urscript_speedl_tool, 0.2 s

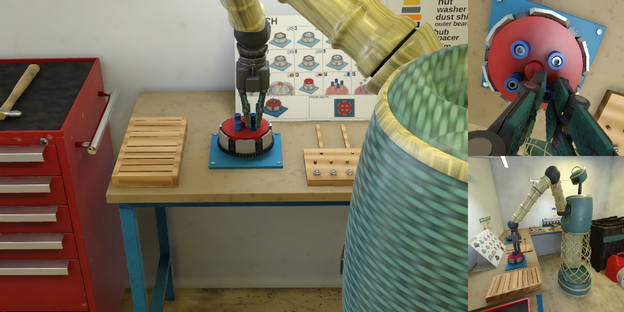R 28 780 1437, 0 100 -1, 100 0 -2, 12. Base. Camera 895, -1 53 85, 100 3 0

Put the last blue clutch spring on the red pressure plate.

speedl(in_tool([0.002, 0.001, 0.002, 0.00, 0.00, 0.00]), a=5)
rq_move(194)
set_base([0.000, 0.000, 0.00])
